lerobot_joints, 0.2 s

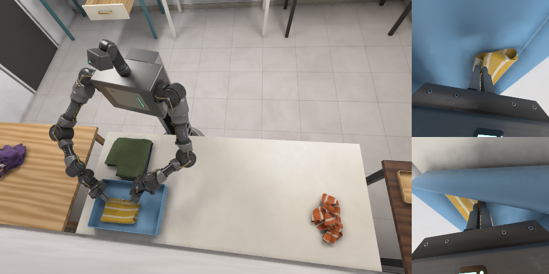R joints 62 26 -87 73 -35 -13 16, 653 -112 843, 40 45 -80, -85 -14 -51, 4. L joints 34 16 -42 85 -43 -53 3, 615 76 842, 52 -29 -80, 85 15 50, 5. Torso joints 820. Base. Camera 662 746 2270, -37 -23 -90, -30 95 -12
{"right_j1.pos": 62.2, "right_j2.pos": 26.4, "right_j3.pos": -86.8, "right_j4.pos": 73.0, "right_j5.pos": -35.1, "right_j6.pos": -13.2, "right_j7.pos": 15.7, "right_grip.pos": 4, "left_j1.pos": 33.8, "left_j2.pos": 15.8, "left_j3.pos": -42.3, "left_j4.pos": 84.6, "left_j5.pos": -43.1, "left_j6.pos": -53.5, "left_j7.pos": 2.9, "left_grip.pos": 4, "t1.pos": 819.6, "forward.pos": 0.0, "left.pos": 0.0, "turn_left.pos": 0.0}

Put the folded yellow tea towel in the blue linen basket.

{"right_j1.pos": 61.6, "right_j2.pos": 26.5, "right_j3.pos": -86.9, "right_j4.pos": 73.0, "right_j5.pos": -34.6, "right_j6.pos": -13.3, "right_j7.pos": 15.4, "right_grip.pos": 0, "left_j1.pos": 33.3, "left_j2.pos": 16.1, "left_j3.pos": -42.9, "left_j4.pos": 84.7, "left_j5.pos": -41.8, "left_j6.pos": -53.2, "left_j7.pos": 2.3, "left_grip.pos": 6, "t1.pos": 819.5, "forward.pos": 0.3, "left.pos": 0.0, "turn_left.pos": 0.0}
